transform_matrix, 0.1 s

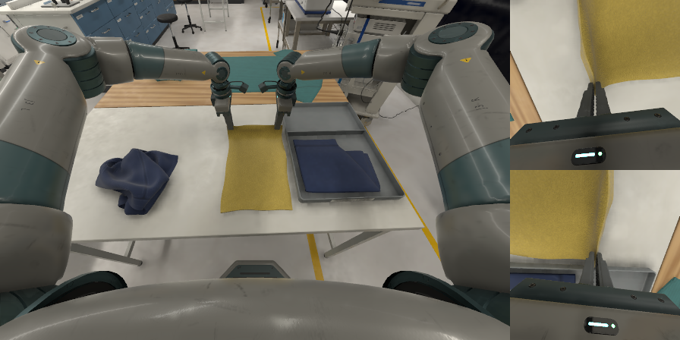R 731 -100 877, 12 5 -99, 99 0 12, 5. L 730 109 876, 12 -5 -99, -99 0 -12, 6. Base. Head 0 54. Camera 130 0 1384, 58 0 -82, 0 -100 0
right matrix: -0.003 0.992 0.123 0.731 0.999 -0.003 0.049 -0.100 0.049 0.123 -0.991 0.877; gripper: 0.005
left matrix: -0.009 -0.993 0.118 0.730 -0.999 0.003 -0.052 0.109 0.051 -0.119 -0.992 0.876; gripper: 0.006
base: 0.000 0.000 0.000
head: 0.000 0.951

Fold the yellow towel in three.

right matrix: -0.007 0.978 0.208 0.707 0.999 -0.003 0.049 -0.101 0.049 0.209 -0.977 0.899; gripper: 0.007
left matrix: -0.014 -0.979 0.203 0.707 -0.999 0.003 -0.052 0.108 0.050 -0.204 -0.978 0.898; gripper: 0.007
